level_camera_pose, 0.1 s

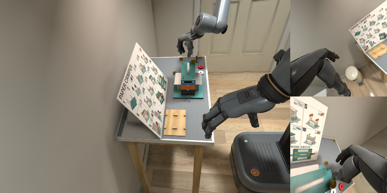R 131 625 950, -1 100 0, -58 -1 82, 34, tips 17 21 124, 26 72 125, 6 73 125, -13 40 67. L 161 450 335, 0 100 1, 100 0 -9, 96, tips 17 13 122, 29 -106 123, 6 -107 125, -18 -107 121. Base. Camera 1609, -9 69 72, 99 14 0
R533656488499600500442499582034t500500500i500500500m500500500r500500500 L540613334500600501600500491096t500500500i500500500m500500500r500500500 B500500500

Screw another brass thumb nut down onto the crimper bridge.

R533660494499600500426499567034t500499500i500500501 L540613334500600500600500491096
